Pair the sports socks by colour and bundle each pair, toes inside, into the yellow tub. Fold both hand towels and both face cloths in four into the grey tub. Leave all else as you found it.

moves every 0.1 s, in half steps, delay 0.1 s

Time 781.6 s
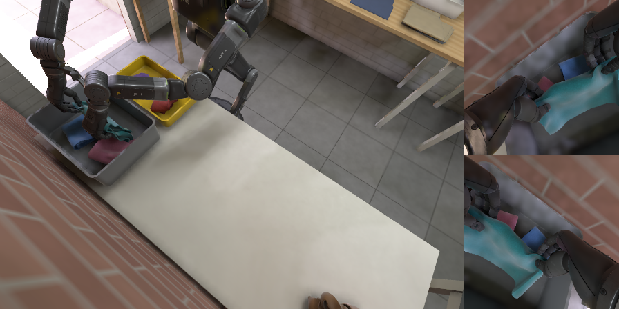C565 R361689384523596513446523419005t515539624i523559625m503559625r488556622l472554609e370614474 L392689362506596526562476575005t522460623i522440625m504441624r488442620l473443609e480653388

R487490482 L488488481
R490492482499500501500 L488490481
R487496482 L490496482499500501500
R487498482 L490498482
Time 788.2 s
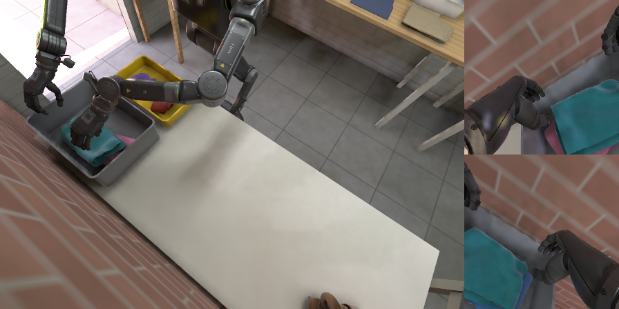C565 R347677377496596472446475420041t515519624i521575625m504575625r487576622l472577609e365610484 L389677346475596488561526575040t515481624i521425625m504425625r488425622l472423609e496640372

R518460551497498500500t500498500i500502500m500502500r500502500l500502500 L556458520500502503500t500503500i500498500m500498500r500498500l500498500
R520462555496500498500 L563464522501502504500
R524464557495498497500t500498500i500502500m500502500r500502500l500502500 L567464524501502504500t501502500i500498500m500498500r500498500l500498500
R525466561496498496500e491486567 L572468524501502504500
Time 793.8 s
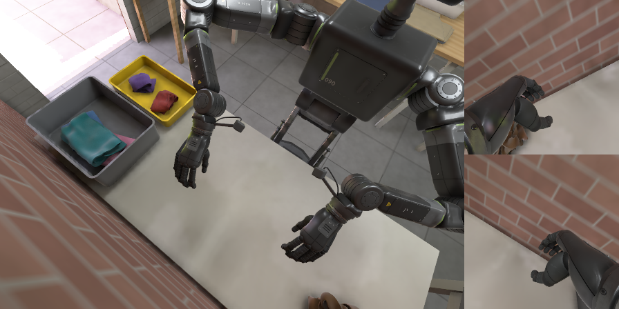C565 R486661305503594465451471418050t515515624i521579625m504580625r487580622l472582610e482604418 L553661262467594488557530577050t515486624i521421625m504421625r488420621l473418609e661637275

hold
hold
hold
hold
R506492511497500492500i500499500m500499500r500499500 L526504484500500497500
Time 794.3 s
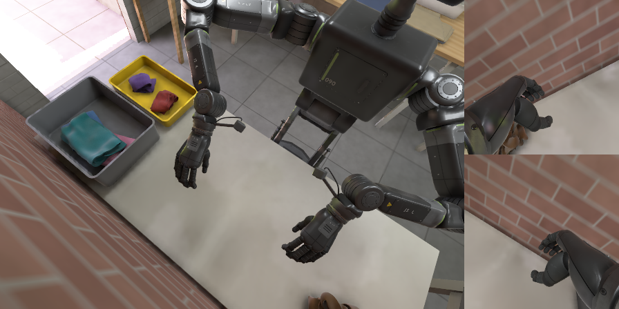C565 R486661305503594465452471417050t515515624i521579625m504580625r487580622l472582610e482604418 L553661261467594488556529577050t515486624i521421625m504421625r488420621l473418609e661637275

R511486517496500485500t500501500i499500500m499500500l500499500 L553508468501498494500
R513482520493500482500t501506500i500498500m500499500 L567510459501498494500
R513482520493500482500t500502500m500498500r500498500 L567512459501500494500
R513484520493500482500t500504500i500497500l500499500 L566514458499500493500
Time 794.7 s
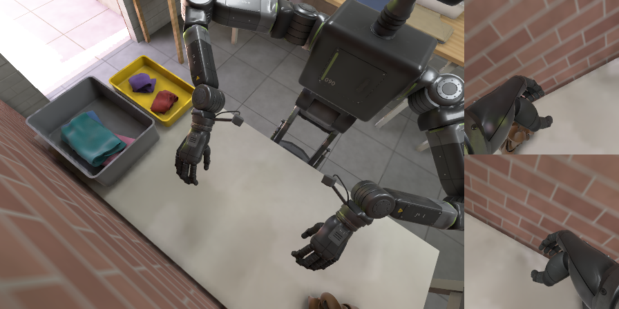C565 R488659308511592463449473418048t515516624i521579625m504579625r487579622l472581609e482603422 L562663256470595488557527578050t515486624i521421625m504421625r488420621l473418609e669636276

R512484518495502481500t500499500i500499500m500498500 L563512457499498493500
R511484520495502481500i500499500l500498500 L563512457499498493500e553480512
R512484518493500482500t500499500r500499500 L564512459501498494500e551476513
R513486520493500482500t500504500i500498500m500499500 L564512459501498494500
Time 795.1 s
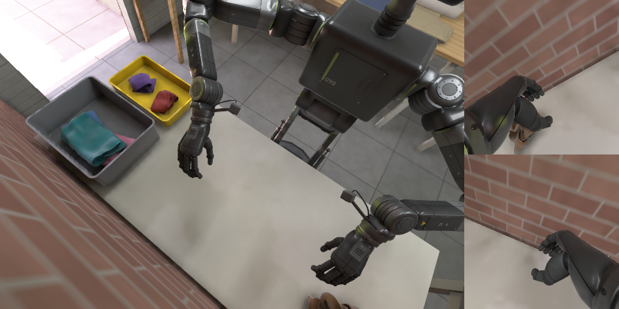C565 R490656311523589459445477420044t515518624i521576625m504577625r487577622l472580609e483604428 L575666247475596488557525578050t515486624i521421625m504421625r488420621l473418609e681633279

R513486520493502482500t500501500m500498500r500498500l500499500 L566512460499500493500
R512484521492502481500t500504500i500498500l500499500 L564512459499500493500
R512484521492502481500t500500501r500498500 L564510459499498493500
R512486521492502483500t500503500i500498500l500498500 L563512460501498494500
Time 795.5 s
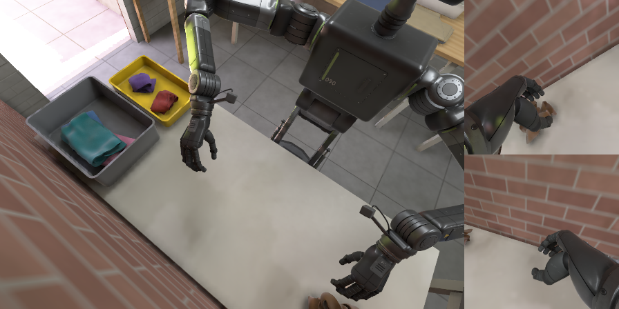C565 R493653315534583455441481421040t515520624i521574625m504575625r487576622l472578609e483604433 L589669239480597488558522578050t515486624i521421625m504421625r488420621l473418609e691629282

R513486520492502483500t500499500i499500500 L563512460499500493500
R513486520492502481500i500499500m500499500r500499500 L563512460499500493500
R512486521492502481500t500499500m500498500r500498500l500498500 L564512459499498493500
R512486521491502482500t500505499i500498500m500499500 L564512459501498494500
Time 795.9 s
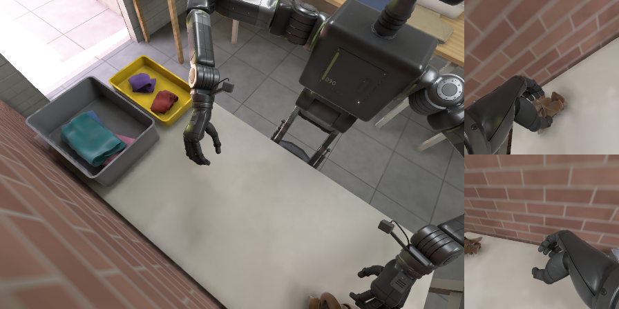C565 R496650319543575450438485423039t515520624i521573625m504574625r487574622l472576609e484606440 L603672231485598488559519579050t515486624i521421625m504421625r488420621l473418609e698626286

R513486520491504482500t500502500i500499500m500498500 L564512459499498493500
R513486520491504482500t500504500i500498500m500499500 L562512459499500493500
R512488518492502483500t500499500i501500500m500499500 L558512461
R507492512494502489500t500499500i501500500 L538508474500500497500
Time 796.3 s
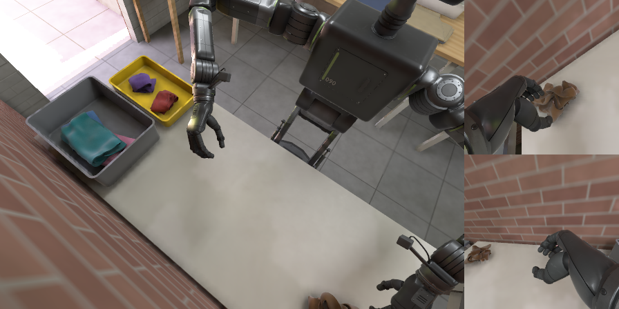C565 R499647323551566444434488426034t515523624i521572625m504572625r487573622l472575609e486608446 L616675222489599488559516579050t515486624i521421625m504421625r488420621l473418609e702624289

Ri500501500
L500498500
hold
hold
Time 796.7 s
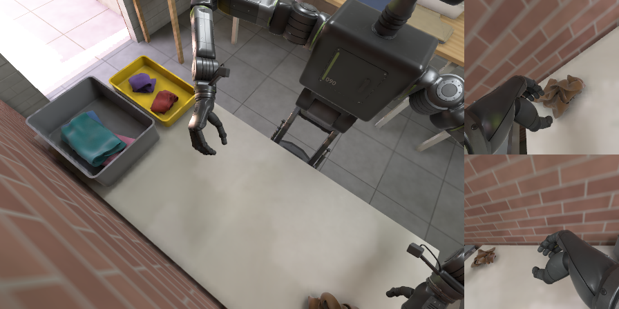C565 R500646324554562442433490427035t515522624i521572625m504572625r487573622l472575609e486609448 L622676219491599488559515579050t515486624i521421625m504421625r488420621l473418609e704623290

hold
L498498501
R498500501 L496498501
hold
hold
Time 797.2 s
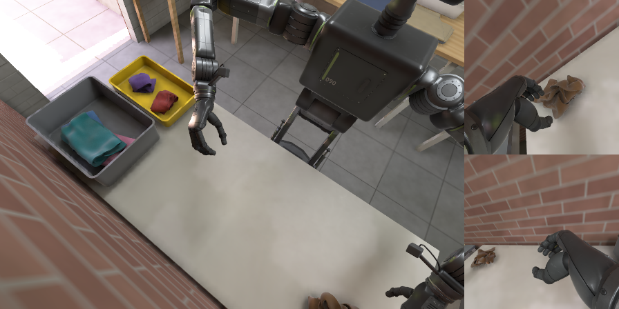C565 R500646324554562442433490426035t515522624i521572625m504572625r487573622l472575609e486609448 L621676219491599488559515579050t515486624i521421625m504421625r488420621l473418609e703623289

hold
L496500495496510498500t500499500m500501500
L493500488493522495500r500501500l500501500
L489500483492528493500i500501500
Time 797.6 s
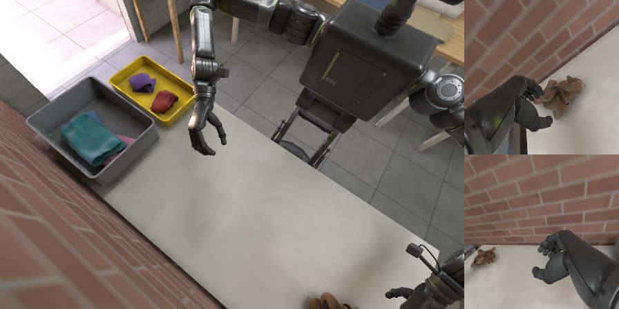C565 R499646324554562442433490426035t515522624i521572625m504572625r487573622l472575609e486609448 L620676218491599487563516576049t515485624i521421625m504421625r488420621l473418609e703624289

L489498483492528493500t500499500l500501500
L489498486492528496500m500501500
L490498485490528497500r500501500l500501500
L490500485490528497500t500495500i500503500m500501500e483502488
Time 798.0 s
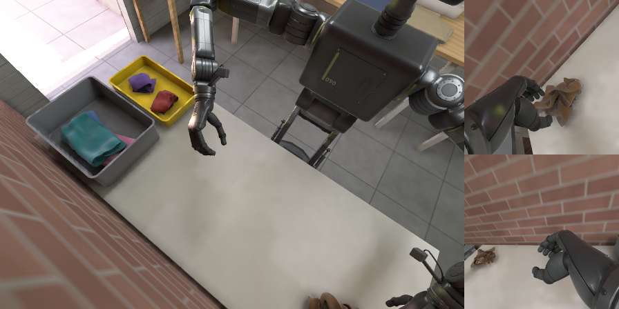C565 R499647324554562443433490426035t515522624i521572625m504572625r487573622l472575609e486609448 L618676214492598483578516561048t515485624i521422625m504422625r488421622l473419609e700625287

L490500485492526496500t500498500i500502500m500501500r500502500l500501500e484500490
Re500494497 L490500485492526496500t500496500i500502500m500502500r500501500l500501500
L490500485490528497500t500501500m500501500r500501500l500501500
L490500485490528497500m500501500l500501500
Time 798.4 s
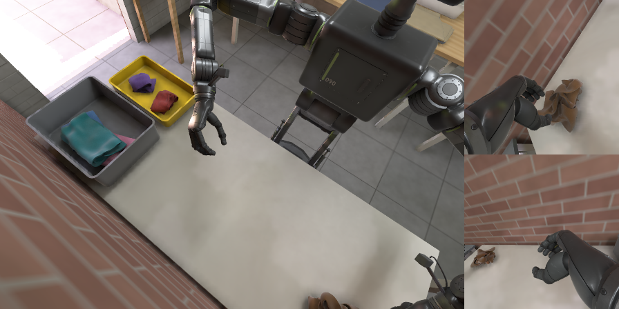C565 R499646324554562442433490426035t515522624i521572625m504572625r487573622l472575609e486609448 L616677211491597479588517544042t515481624i521424625m504424625r488423622l473420609e697626285

L492500486492528499500t500501500m500501500r500501500l500501500
L490500487490528500500l500501500
L492498486490528500500t500499500r500501500l500501500
L490500485490528500500i500501500r500501500l500501500
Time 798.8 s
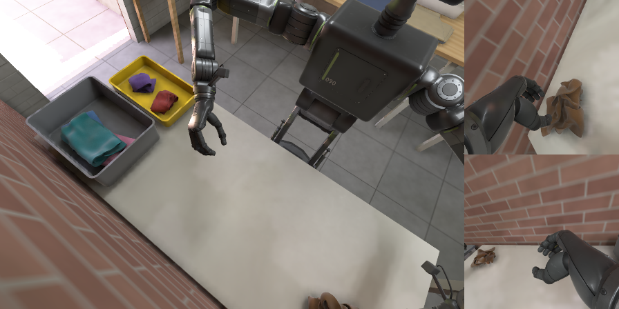C565 R499647324554562442433490426035t515522624i521572625m504572625r487573622l472575609e486608447 L614677207487596475595519524043t515482624i521424625m504425625r488424622l473422609e692628283

L490500485490528500500r500501500l500501500
L492500483490526500500t500495500i500503500m500501500r500501500l500501500
L493498485490524500500t500499500i500501500
L495498491494516499500
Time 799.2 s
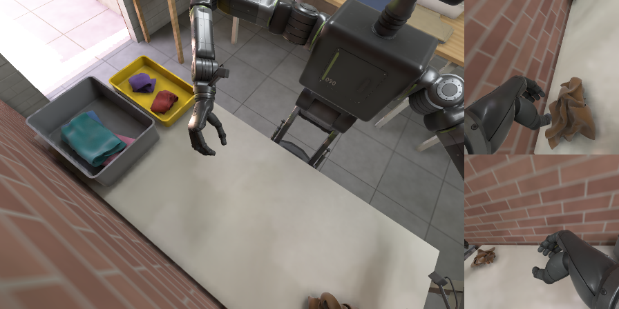C565 R499647324554562443433490426035t515522624i521572625m504572625r487573622l472575609e486608447 L612678203482594472598520504039t515480624i521426625m504425625r488425622l473423609e686631280

hold
hold
hold
hold
L488518520501502507500
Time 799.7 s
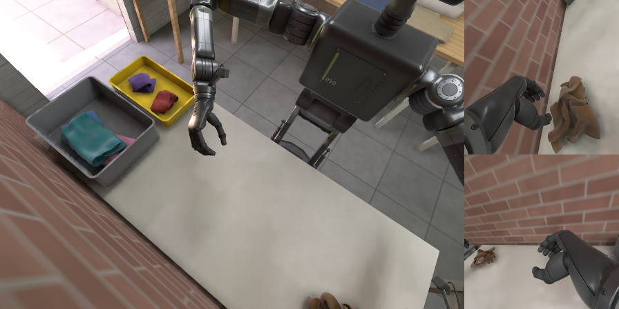C565 R499647324554562443433490426035t515522624i521572625m504572625r487573622l472575609e486608447 L612678202481594471598520499040t515481624i521426625m504426625r488425622l473423609e683632279

L476538537500504513500
L472550542500504516500
L473544537501504514500
L475542533502504512500
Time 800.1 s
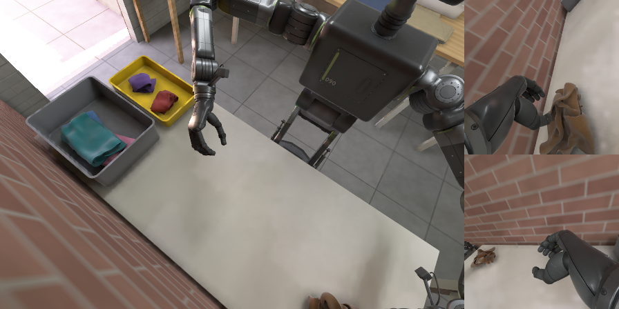C565 R499647324554562443433490426035t515522624i521572625m504572625r487573622l472575609e486608447 L607685209472592471596528496040t515481624i521426625m504426625r488425622l473423609e685637282

L476540527500504510500
L481540521501502507500
L487536513501502504500
L491532507e488516502
